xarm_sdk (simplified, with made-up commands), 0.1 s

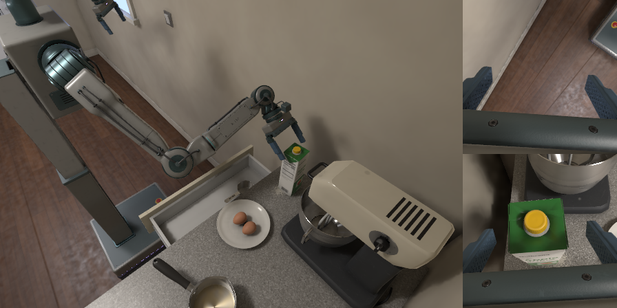R 560 -716 380, 6 -71 -70, -100 -9 0, 107. L 420 388 540, 26 -9 -96, -86 -47 -19, 110. Camera 13 -1096 1053, 40 55 -74, 78 -63 -4
right.set_servo_cartesian([560.1, -716.2, 380.3, 179.7, -45.5, -84.8])
right.set_gripper_position(825)
left.set_servo_cartesian([419.7, 388.5, 540.0, -168.7, -11.4, -63.4])
left.set_gripper_position(850)

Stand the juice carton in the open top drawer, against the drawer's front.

right.set_servo_cartesian([563.2, -740.1, 338.9, 180.3, -45.4, -84.7])
right.set_gripper_position(802)
left.set_servo_cartesian([419.8, 388.1, 540.0, -168.6, -11.4, -63.4])
